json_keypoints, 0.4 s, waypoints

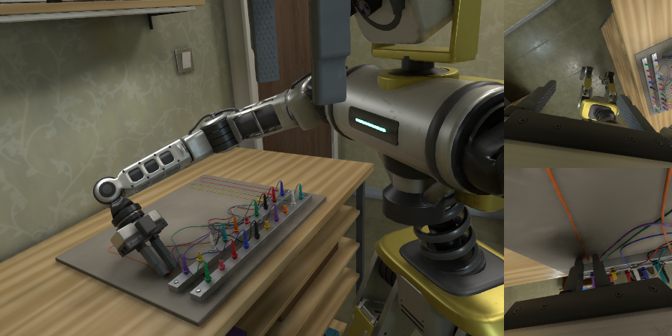R 426 -289 828, -43 51 -74, -77 -64 0, 17. L 295 173 1268, 0 0 -100, 0 -100 0, 110. Base. Camera 411 460 1312, -24 -90 -36, -95 29 -10
{"right": {"points": [477.0, -350.9, 916.9, 440.1, -277.3, 827.7, 411.5, -301.2, 827.6]}, "left": {"points": [294.6, 173.5, 1388.4, 294.8, 108.3, 1268.5, 294.5, 238.3, 1268.3]}, "base": [0.0, 0.0, 0.000]}

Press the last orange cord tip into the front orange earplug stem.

{"right": {"points": [476.9, -350.8, 916.7, 434.3, -282.1, 827.5, 418.7, -294.8, 827.4]}, "left": {"points": [295.0, 173.5, 1387.8, 295.1, 108.2, 1267.9, 294.7, 238.2, 1267.7]}, "base": [-0.4, 0.0, 0.000]}
